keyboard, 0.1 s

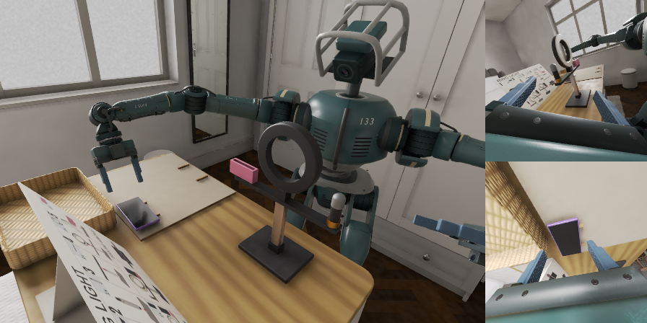R -330 441 695, 32 88 -35, 74 0 67, 79. L 377 330 415, -92 -9 38, 28 53 80, 110. Base. Camera 1334, 2 45 89, 100 -4 0

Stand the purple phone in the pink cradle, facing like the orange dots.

R> f6
